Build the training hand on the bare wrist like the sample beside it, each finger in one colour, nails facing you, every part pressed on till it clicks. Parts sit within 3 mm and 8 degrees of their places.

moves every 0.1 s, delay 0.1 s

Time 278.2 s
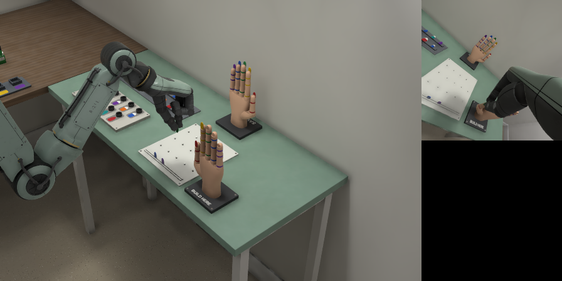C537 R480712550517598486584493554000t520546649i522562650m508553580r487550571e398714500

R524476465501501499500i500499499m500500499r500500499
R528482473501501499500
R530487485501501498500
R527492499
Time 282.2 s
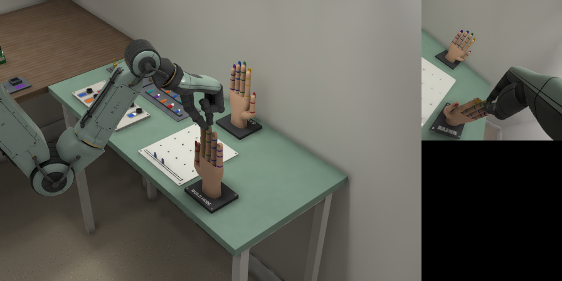C537 R499705540522597490584486552000t519541649i522564651m508552582r487549572e407711498

Rt500489500i498518497m500500506
Rt500490500i499511499m500500503r500500503
Rt500490500i499507501m500500502r500500502
Rt500492500i499504501
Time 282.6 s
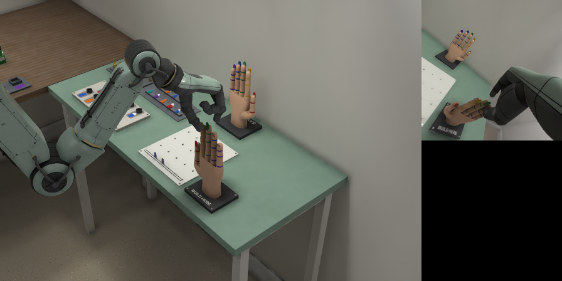C537 R499705540522597490584486552019t519529649i520584649m508552588r487549578e407711498

Rt500496500
Rt500499500i500501500
Rt500501500
Rt500502500
Rt500502500
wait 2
R499502500501503502500
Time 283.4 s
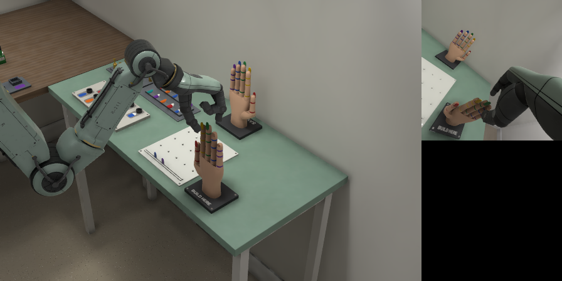C537 R499705540522597490584486552026t519524649i520587650m508552589r487548579e407711498

R498503501502506504500
R497504502503507505500
R498504502503507505500
R498504501502507504500
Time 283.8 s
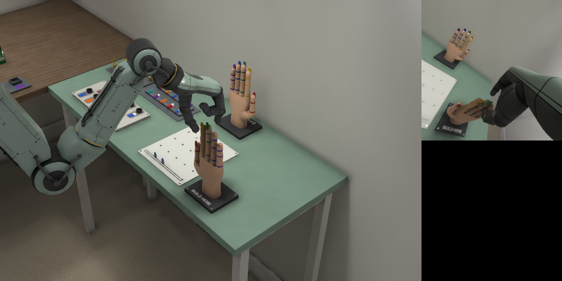C537 R498706540516598492589490545026t519524649i520587650m508552589r487548579e408711499

R498504501502507504500
R498504501503507505500
R498503501503507505500
R498503501503507504500
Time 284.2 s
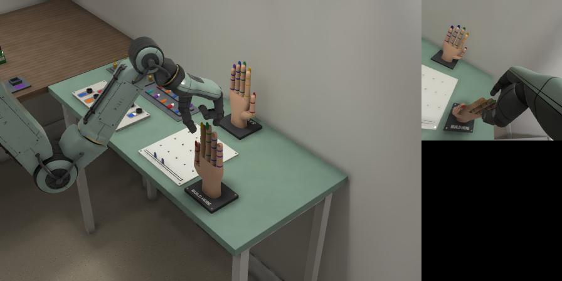C537 R496708541508600494594495534026t519524649i520587650m508552589r487548579e409710500

R497503501503507504500
R497504501503507504500
R498504501503507504500
R499504501
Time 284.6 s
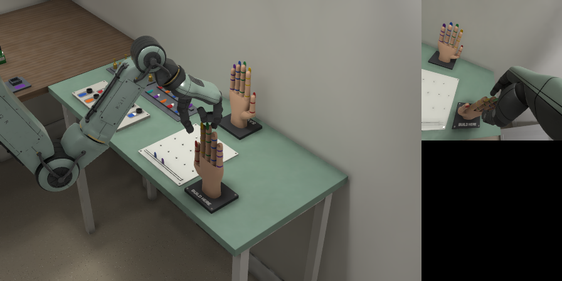C537 R495710541501600498597499524026t519524649i520587650m508552589r487548579e409710501

R499505500501501501500
R499506500
R500506499
R499508499m500500501
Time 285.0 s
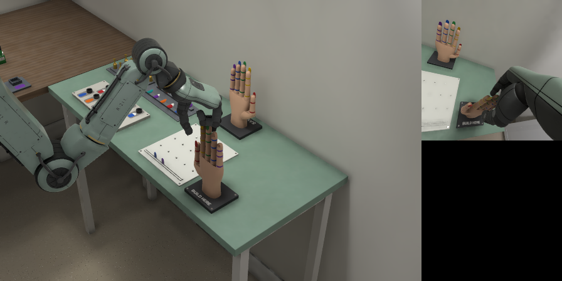C537 R495712542500600500598500522026t519524649i520587650m508552589r487548579e408710500

R499511500
R499514500
R498516499m499501504
R498517499m499501505
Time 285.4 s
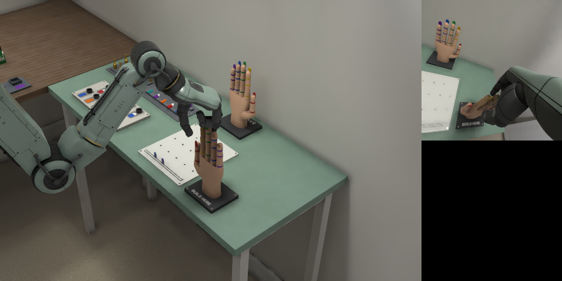C537 R495713541502600500598498522026t519524649i520588650m508552585r487548579e407711500

R498518500
Rm500501506
R498516500m500501507
R499509500m500501508
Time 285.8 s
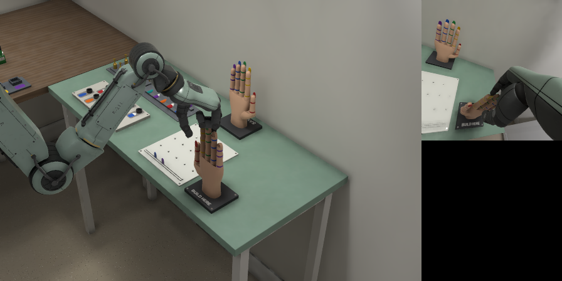C537 R495713541503600500598497522026t519524649i520588650m508552584r487548579e406711500

R500501501
R501495501m500501509
R501488500m500500507
R501480500
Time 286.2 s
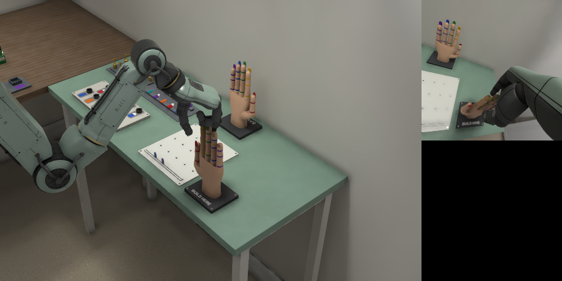C537 R495711542500600500598500522027t519524649i520588650m508553593r487548579e409710501

R500476500m500499499
R499479500
R500483500m500499497
R500491500m500499497
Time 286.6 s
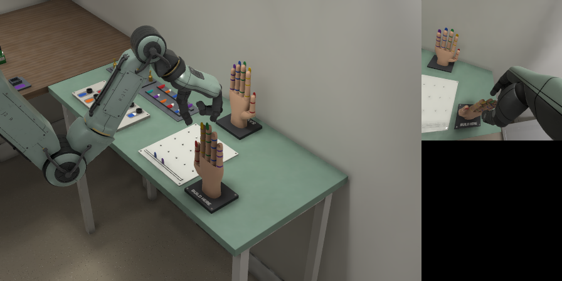C537 R495702542500600500598500522026t519524649i520588650m508552593r487548579e415707504

R500497500m500500498
R500500500m500500498
Rm500501499
hold
hold
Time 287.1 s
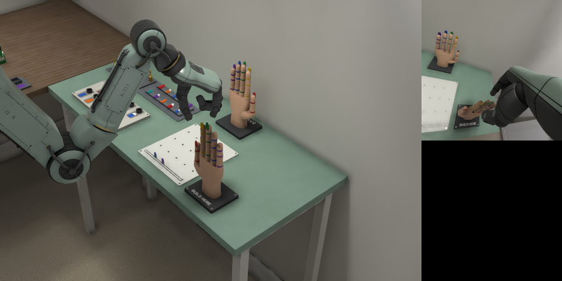C537 R495700542500600500598500522026t519524649i520588650m508552590r487548579e416707504

R493501506500499500500t500503500i500497500
R486503514500497500500t500507500i500494500
R480509520500496500500t500510500i501491500
R478516522500495500500t500511500i501489500
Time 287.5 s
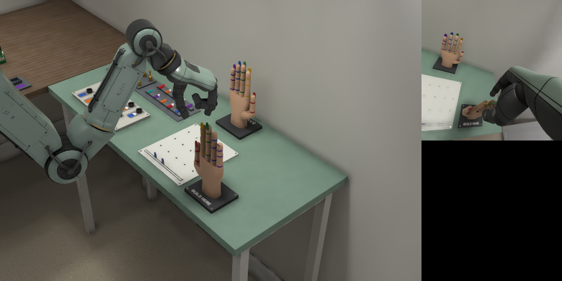C537 R491701546500600500597500524020t519529649i520584650m508552590r487548579e414707505

R479522520500495500500t500500499i500499500
R481526517500495500500t500504499i500495499m500500497r500500498
R483528516500495500500t500501500i500498500m500500499r500500501
R484529516501495500500i500496501r500500501
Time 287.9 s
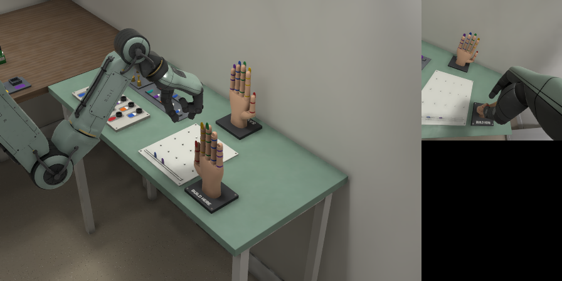C537 R481713555500600499595500533009t520536648i521575650m508553588r487548578e402712503

R485530515501496500500t500502501i500497501m500500501
R485530515500496500500t500503500
R485529515500495500500i501495499r500500499
R484530515501495500500t500502500i500500499r500499500
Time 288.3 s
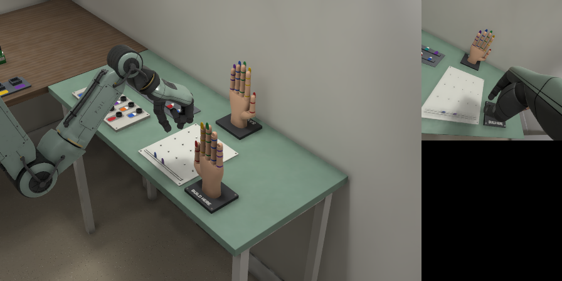C537 R475725561500600499592500538005t520538649i521573651m508552589r487549580e395714500

R484530515501495500500i500501500r500500501
R484529514501495500500r500500501
R485529514500495500500
R485530515500496500500
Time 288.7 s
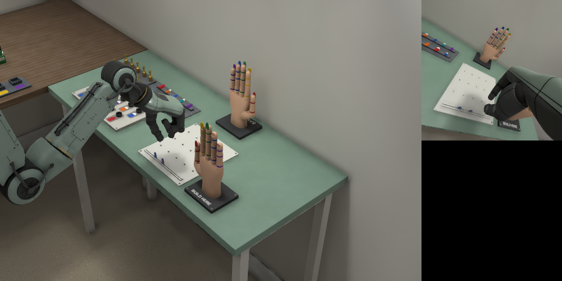C537 R468738568500600499589500545004t520539649i521573650m508553589r487548580e388716496

R484530515501496500500
R485528515501495500500
R487524512500496500500
R491518509500497500500
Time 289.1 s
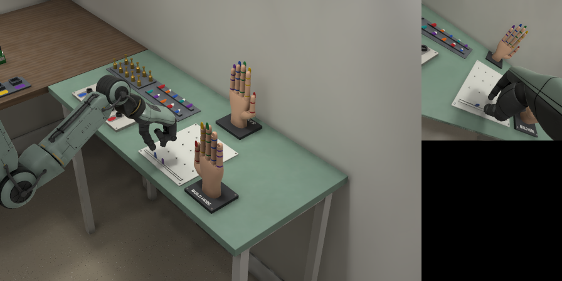C537 R461752575500600499586501551004t520539649i521573650m508553589r487548580e383717493

R495509505
hold
R500500499501500500500
hold
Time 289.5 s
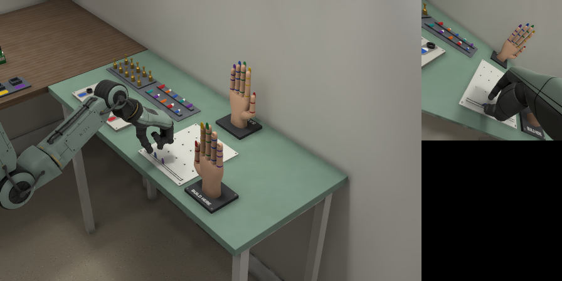C537 R460754576500600500585500553004t520539649i521573650m508553589r487548580e382717492

R500500500
hold
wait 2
R500504500
R500509500
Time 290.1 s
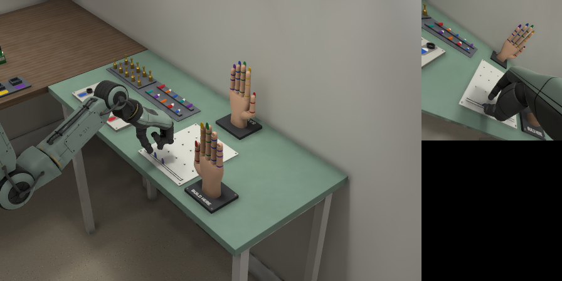C537 R460754576500600500585500553004t520539649i521573650m508553589r487548580e382717492

R500511500
R500509501
R500505500
R500501500
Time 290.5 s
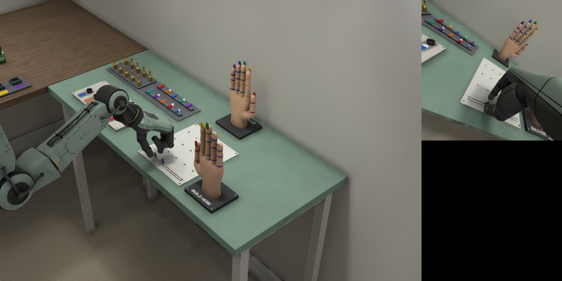C537 R459758576500600500585500553004t520539649i521573650m508553589r487548580e382717492

hold
hold
Rt500504500i501496500
Rt500505500i501494500
R500500500t500505500
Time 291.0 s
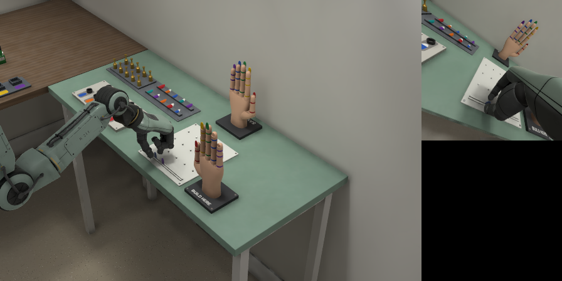C537 R459758576500600500585500553001t520541649i522571651m508553589r487548580e382717492

Rt499505500i500494500
Rt499504500i500494500
Rt500505500
Rt501501499
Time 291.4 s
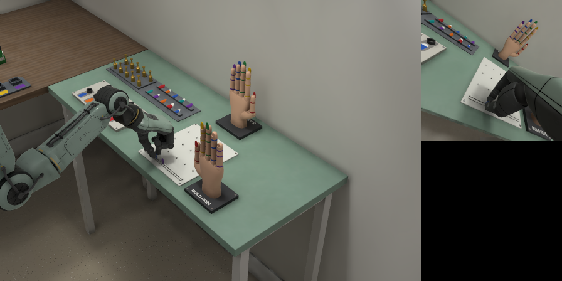C537 R459758576500600500585500553000t519546649i522564651m508553589r487548580e382717492

Rt501505498i501494498m500500498r500500498
Rt501507497m500500496r500500496
Rt501510497i501494498
Rt501509498m500500496r500500496
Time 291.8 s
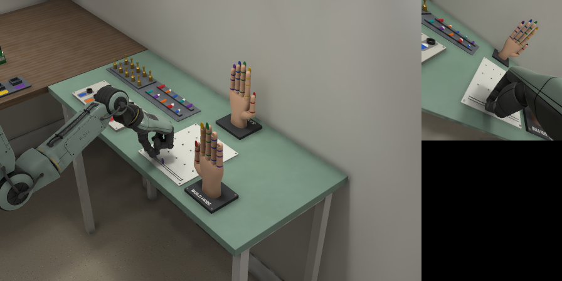C537 R460758576500600500585500553000t519545649i523561650m508553586r487548577e382717492

Rm500500496r500500497
Rm500500496r500500497
R500498500m500500496r500501497
R500494500
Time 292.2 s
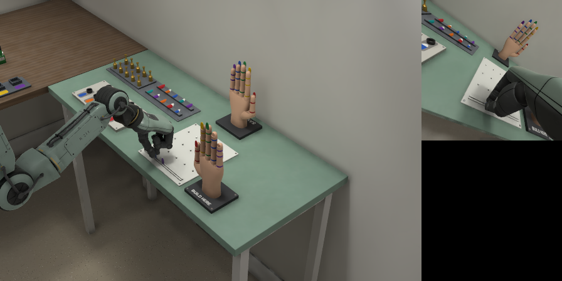C537 R460758576500600500585500553000t519546649i523561650m508553581r487549573e382717492

R501488495m500501497r500501497
R502481487
R503474479501500499500
R504466473r500501499
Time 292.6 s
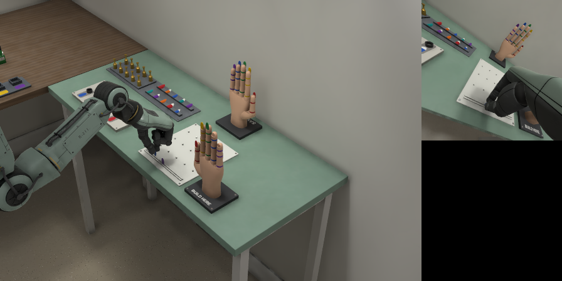C537 R460750571501600501585499553000t519545649i523561650m508554578r487550570e381717490

R505462469
R506461468500501499500
R508461468501501499500
R510461468
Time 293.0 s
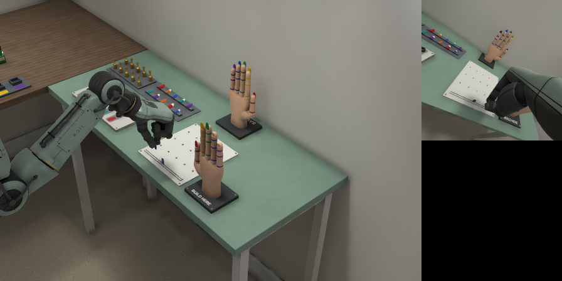C537 R463733557503600503585496552000t519545649i523561650m508554578r487551569e380717488

R514462469500500499500
R519463471500500499500
R523464472
R526465473500500499500
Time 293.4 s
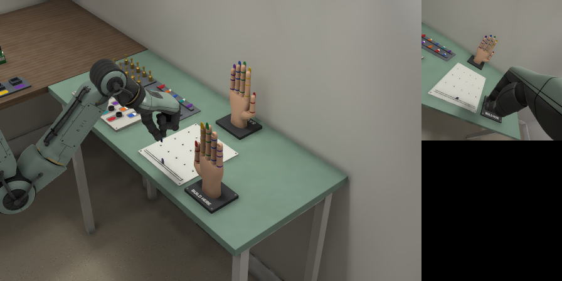C537 R469718546504600504585495552000t519546649i523561650m508554578r487551569e385717489

R528466474
R530467475501501499500
R532473480
R533483487500500499500t501510497i500496499
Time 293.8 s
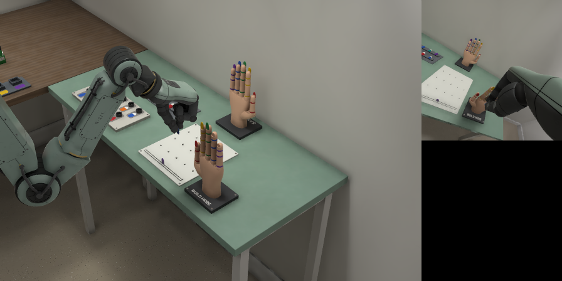C537 R484703534505600505585493551000t519546649i523561650m508554578r487551569e404713493

R534492495500500499500
R533500501
R529504505501501499500
R524505506501501498500
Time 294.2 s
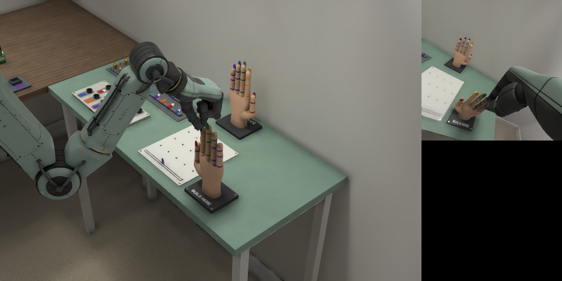C537 R498702533506600506586492551000t519547649i522563651m508554578r487551569e414709494

R516504504
R507502502
hold
hold
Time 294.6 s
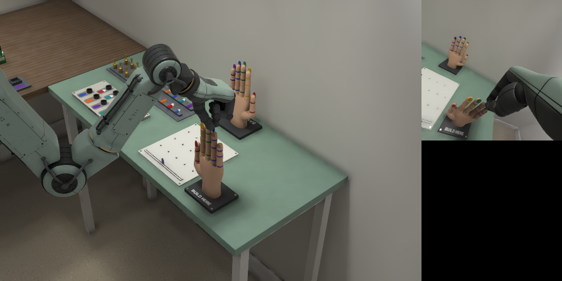C537 R503703534507600506586491551000t519547649i522563651m508554578r487551569e416708495

hold
hold
R500502500502500500500
R499504500504500501500
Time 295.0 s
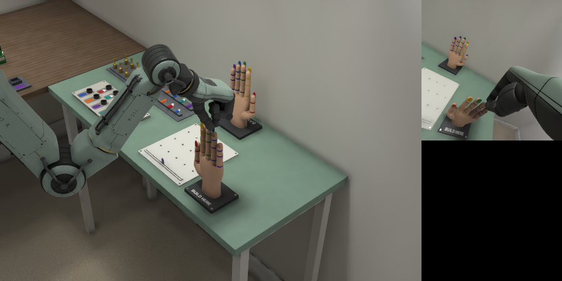C537 R502703535507599507586490551000t519547649i522563651m508554578r487551569e415709494

R499506499
R500506500
R500504501
hold
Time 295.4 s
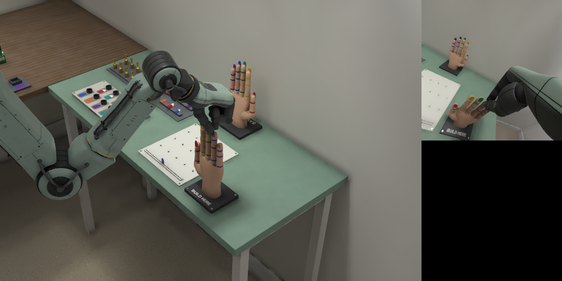C537 R502705535506599510586490550000t519547649i522563651m508554578r487551569e414709493

hold
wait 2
R500501500
R501502500
R501503500
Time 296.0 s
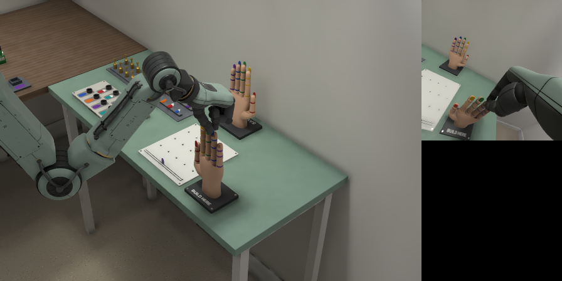C537 R502706535506599510586490550000t519547649i522563651m508554578r487551569e413709493

R500503500
hold
R499502500
hold
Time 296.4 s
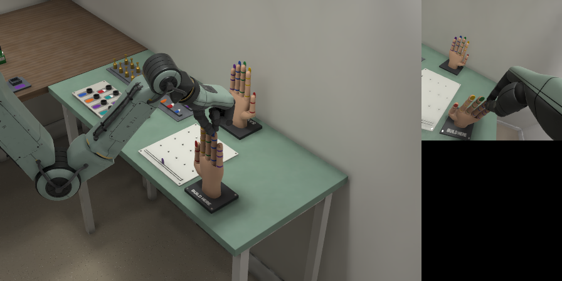C537 R502707535506599510586490550000t519547649i522563651m508554578r487551569e413710493

hold
hold
Rt501504499i500497499
Rt500499500i500501500
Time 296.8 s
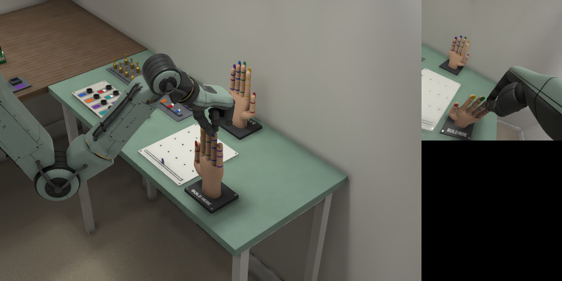C537 R502707535506599510586490550000t519547649i522563651m508554578r487551569e413710493

hold
hold
Rt500500499i499503501
hold
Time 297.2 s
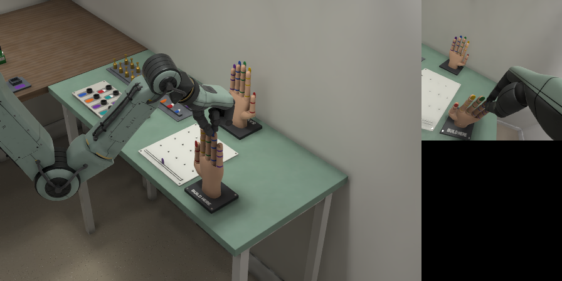C537 R502707535506599510586490550000t519545649i522563650m508554578r487551569e413710493

Rt500496500i499508501m500500501r500500501
Rt501491500i499513498m500499506r500499505
Rt501489500i498520498m500499508r500499506
Rt500489500i498518497m500499508r500499506
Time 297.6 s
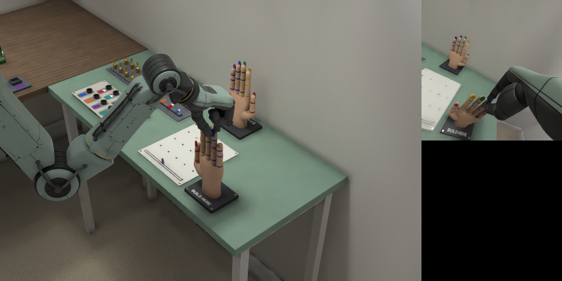C537 R502707535506599510586490550007t520537648i521575650m508553583r487550574e413710493

Rt500490500i499510500m500500503r500499505
Rt500490500i499505501m500500503r500499504
Rt500492500i499503501
Rm500500502
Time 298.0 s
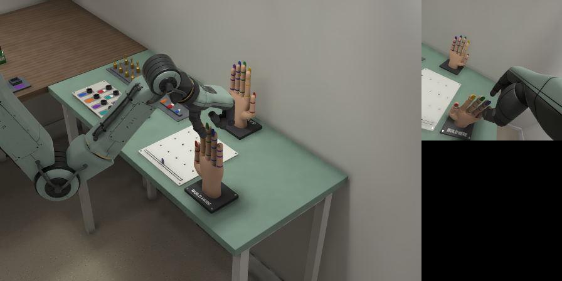C537 R502707535506599510586490550025t519525648i520587650m508552588r487548579e413710493

Rt500499500i500501500
hold
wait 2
R499502501499503501500
R497504502497506502500
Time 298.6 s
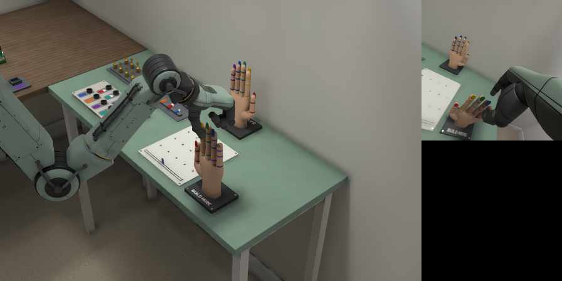C537 R502707535506599509587490549027t519524648i520588650m508552589r487548579e412710493

R495506503497507502500m499500501
R495506503497507502500
R496505503497507502500
R496505503497507502500
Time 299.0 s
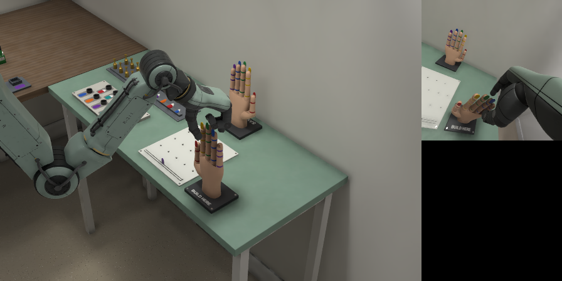C537 R500710536503600504592495540027t519524648i520588650m508552590r487548579e411710496

R496506504497507503500
R496506503497506503500
R498505502498504502500
R499505501
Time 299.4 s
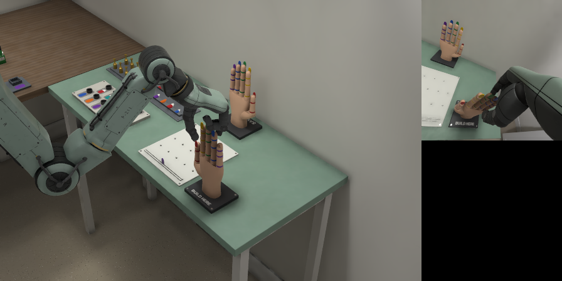C537 R498712537500600500595500532027t519524648i520588650m508552590r487548579e410710498

R500506500
R500507499
R499507499
R498510500m500500501
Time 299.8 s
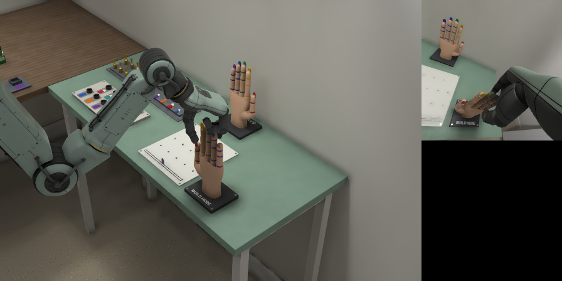C537 R498714537500600500595500531026t519524648i520588650m508552588r487548579e409710497

R498514500
R499516499
R498516499m500501505
R498516500m500501505
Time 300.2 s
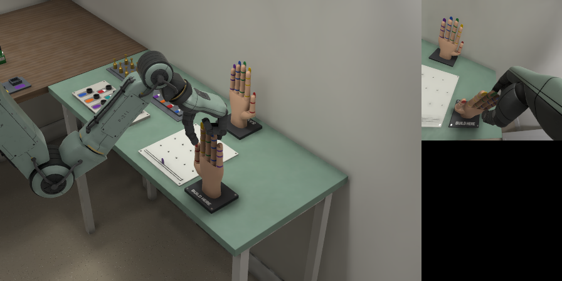C537 R498715536502600500595498531026t519524648i520588650m508552584r487548579e408711497

Rm500500507
Rm500500508
R499508500m500500509
R500500501m500500510
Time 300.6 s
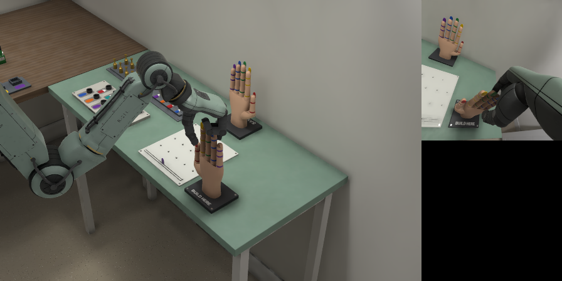C537 R498715537502600500595498531026t519524648i520588650m508552584r487548579e408711497

R501494501m500501508
R501488500m500502506
R500480500m500501502
R499475500m500500497
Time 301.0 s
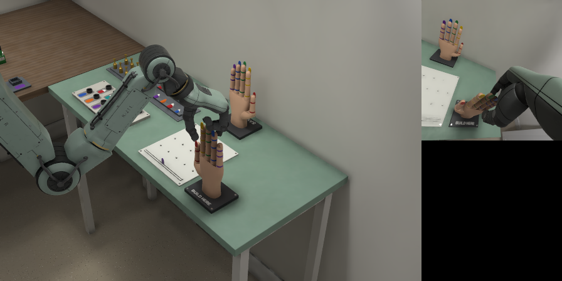C537 R498709537500600500595500531027t519524648i520588650m508553595r487548579e412709499

R500478500m500500496
R501483500m500499497
R500492500m500500498
R500497500
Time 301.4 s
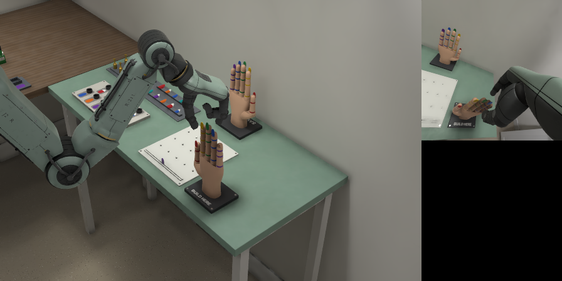C537 R498702537500600500595500531027t519524648i520588650m508552590r487548579e417707500

hold
hold
hold
R494501508500499500500t500503500i500496500
R486501516500498500500t500507500i500493500
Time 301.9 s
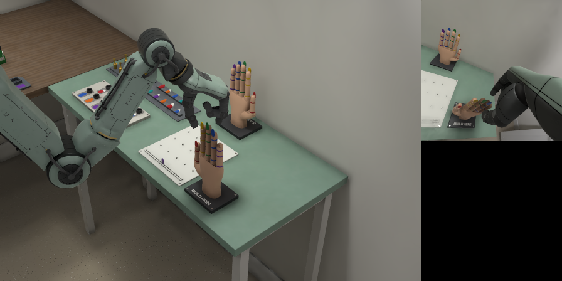C537 R498702537500600500595500531027t519524648i520588650m508553590r487548579e416707501

R478504525500497500500t500510500i501490500
R473510531500496500500t500511500i501489500
R472521531500495500500t500509500i501494500
R474531527500495500500t500503500i500495500
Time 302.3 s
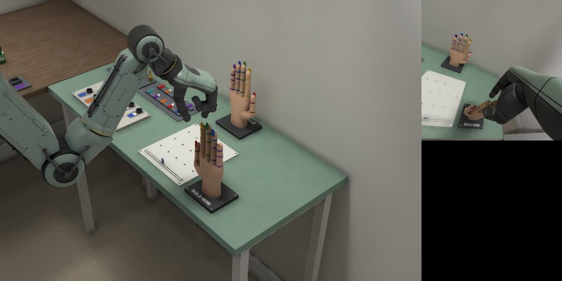C537 R490704547500600499593500536012t519534649i520578650m508552590r487548579e411709503

R476538521500495500500t500503500i500497500
R479542518501496500500t500501499i500496499m500500499
R481544517501496500500t500499500i500499500m499500500
R481544516501495500500t500501500
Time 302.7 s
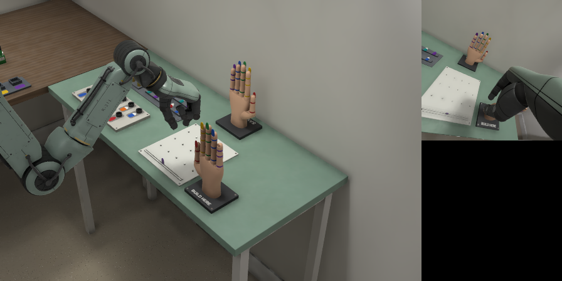C537 R479720557500600499591500542004t519539648i521573650m508553589r487548579e398713500

R481544516501495500500
R481543516501496500500t500501500
R482542515500496500500
R485540513500496500500
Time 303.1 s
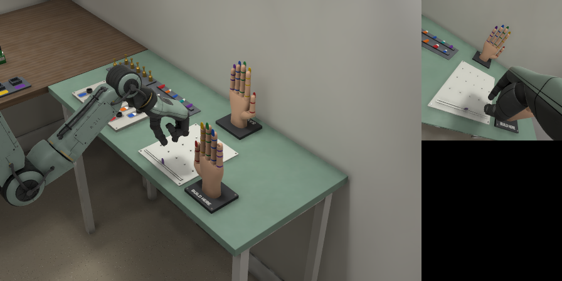C537 R470742565500600499587501549004t520540648i521573650m507552589r487548579e386717493

R490532509501497500500
R495522504501498500500
R497511501
R499503500
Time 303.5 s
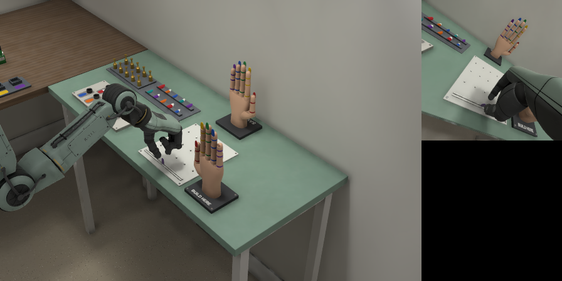C537 R466754569500600499585501553004t519539648i521573650m507552589r487548579e383717491

hold
hold
hold
R500505501
R500509501
